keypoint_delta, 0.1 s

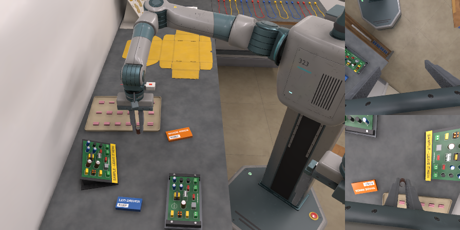R -132 859 840, 0 100 0, -100 0 3, 17. L 348 630 338, 0 100 0, 73 0 -69, 128. Base. Camera 992, 0 68 73, 100 -1 0

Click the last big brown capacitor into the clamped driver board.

R540499426482499494517499503 L500500500500500500500500500 B500500500
